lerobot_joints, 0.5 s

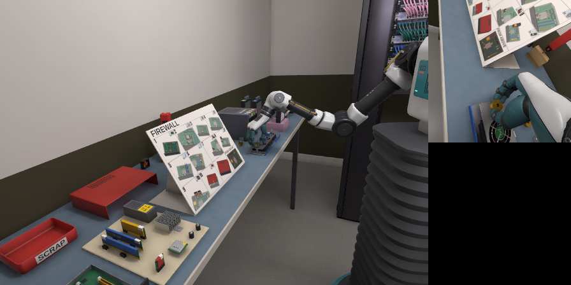R joints 31 16 88 33 -86 -27, 570 -283 54, 0 -1 -100, 87 50 -1, 18, tips 15 30 124, 23 62 125, 6 63 125, -10 43 56, -22 42 51. Torso joints 395. Base. Camera 563 857 479, 18 -92 -34, -98 -16 -6
{"j1.pos": 30.9, "j2.pos": 16.0, "j3.pos": 88.3, "j4.pos": 32.8, "j5.pos": -86.0, "j6.pos": -26.6, "grip.pos": 19, "thumb_x.pos": 15.3, "thumb_y.pos": 29.6, "thumb_z.pos": 124.0, "index_x.pos": 23.4, "index_y.pos": 62.1, "index_z.pos": 124.9, "middle_x.pos": 5.8, "middle_y.pos": 63.1, "middle_z.pos": 125.0, "ring_x.pos": -10.5, "ring_y.pos": 43.2, "ring_z.pos": 55.8, "little_x.pos": -21.8, "little_y.pos": 41.7, "little_z.pos": 51.1, "t1.pos": 395.1, "forward.pos": 0.0, "left.pos": 0.0, "turn_left.pos": 0.0}

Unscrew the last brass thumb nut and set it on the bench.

{"j1.pos": 51.0, "j2.pos": 17.1, "j3.pos": 55.7, "j4.pos": 49.6, "j5.pos": -104.4, "j6.pos": -80.9, "grip.pos": 4, "thumb_x.pos": 15.2, "thumb_y.pos": 34.0, "thumb_z.pos": 123.1, "index_x.pos": 23.4, "index_y.pos": 60.9, "index_z.pos": 124.7, "middle_x.pos": 6.0, "middle_y.pos": 60.4, "middle_z.pos": 124.1, "ring_x.pos": -10.7, "ring_y.pos": 43.5, "ring_z.pos": 55.5, "little_x.pos": -21.2, "little_y.pos": 41.0, "little_z.pos": 51.7, "t1.pos": 395.1, "forward.pos": 0.0, "left.pos": 0.0, "turn_left.pos": 0.0}
